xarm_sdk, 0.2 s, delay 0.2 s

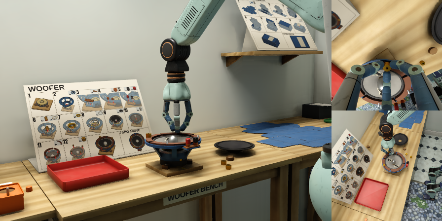R 524 87 114, 0 -1 -100, -93 -37 0, 16, tips 0 -15 147, 14 8 147, -14 8 147. Base. Camera -349 746 321, 81 -57 -14, -58 -82 -3
arm.set_servo_cartesian([524.4, 87.3, 114.1, 180.0, -0.4, -68.5])
arm.set_gripper_position(95)
arm.move_thumb(0.0, -15.2, 147.3)
arm.move_index(14.1, 8.0, 147.1)
arm.move_middle(-14.3, 8.2, 146.8)
base.move(0.0, 0.0, 0.0)

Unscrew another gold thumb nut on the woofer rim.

arm.set_servo_cartesian([523.8, 86.0, 114.0, 180.0, -0.4, -68.4])
arm.set_gripper_position(0)
arm.move_thumb(0.0, -3.2, 142.6)
arm.move_index(0.7, 0.2, 140.5)
arm.move_middle(-0.9, 1.0, 140.3)
base.move(-0.1, -0.2, 0.0)
